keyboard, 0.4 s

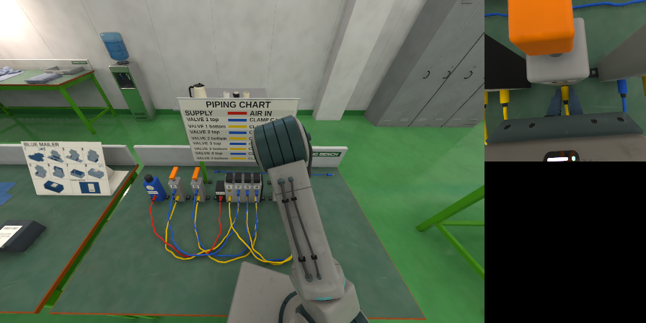R 193 707 465, 0 91 41, 100 0 -2, 13. Base. Camera 764, 0 68 73, 100 0 0

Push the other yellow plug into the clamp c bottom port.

> w10 x13
